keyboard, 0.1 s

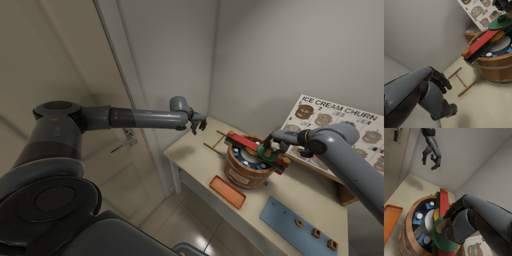R 349 454 354, -4 100 5, -42 -6 90, 13, tips 17 31 123, 25 63 125, 6 58 124, -14 42 57. L 35 481 510, 2 100 1, -71 2 -70, 36, tips 17 -21 123, 26 -73 125, 6 -73 125, -13 -41 66. Base. Camera 741, 0 67 74, 100 0 0

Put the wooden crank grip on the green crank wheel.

R> f2 x13
